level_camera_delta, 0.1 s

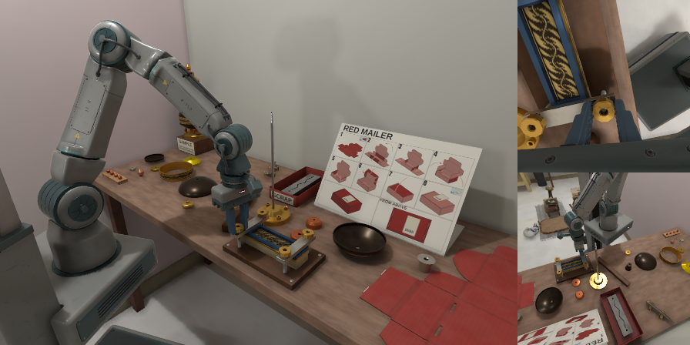R -66 448 690, -1 100 0, -77 0 -63, 27. Base. Camera 528, -1 40 92, 100 3 0

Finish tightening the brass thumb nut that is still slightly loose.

R500500500500503500513 B500500500
